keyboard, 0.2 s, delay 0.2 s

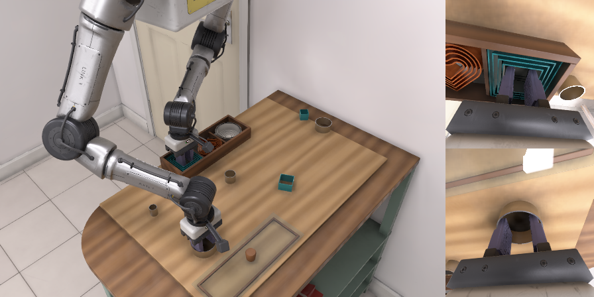R -80 886 641, 0 100 0, -72 0 -69, 32. L -151 877 950, 0 100 0, -71 0 -70, 20. Base. Camera 928, -2 66 75, 100 3 0

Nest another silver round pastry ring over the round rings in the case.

R> r24 w1 z2 L> r24
